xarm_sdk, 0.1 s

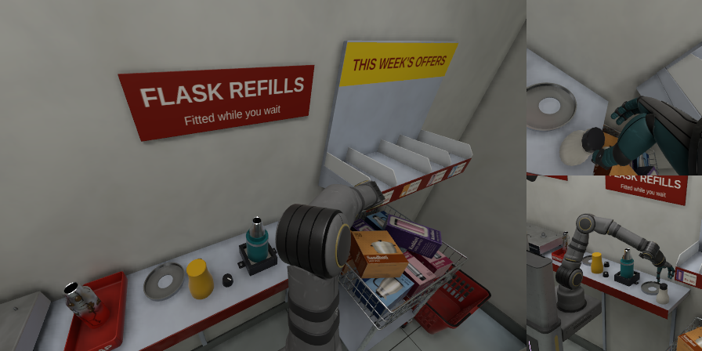R 380 -331 134, 0 0 -100, 94 -34 0, 56, tips 13 5 104, 18 74 105, 3 73 105. Base. Camera 19 119 653, 75 -37 -54, -44 -90 0
arm.set_servo_cartesian([379.7, -330.7, 134.2, -179.8, -0.2, 70.3])
arm.set_gripper_position(593)
arm.move_thumb(12.9, 4.9, 104.1)
arm.move_index(17.8, 73.9, 105.3)
arm.move_middle(3.0, 73.5, 104.9)
base.move(0.0, 0.0, 0.0)

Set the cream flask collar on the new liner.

arm.set_servo_cartesian([379.2, -330.5, 106.6, -179.8, -0.2, 70.3])
arm.move_thumb(12.8, 4.5, 103.8)
arm.move_index(18.6, 74.2, 105.0)
arm.move_middle(3.0, 73.6, 104.9)
base.move(0.0, 0.1, 0.0)
